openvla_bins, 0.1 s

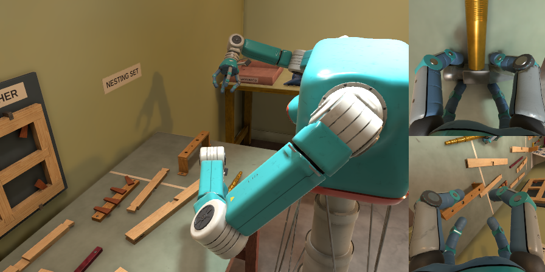R 81 -198 1310, -24 91 -33, -96 -28 -8, 50, tips 0 -32 123, 31 0 123, 0 32 123, -32 0 123. L 37 248 1029, 6 86 51, 93 -24 29, 53, tips 0 33 123, 33 0 123, 0 -33 123, -33 0 123. Base. Camera 1482, -4 -89 -45

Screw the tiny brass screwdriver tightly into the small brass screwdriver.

128 128 128 128 128 128 103 128 128 128 128 128 128 128 128 128 128 128 128 128 127 128 128 128 128 112 128 128 128 128 128 128 128 128 128 128 128 128 128 128 128
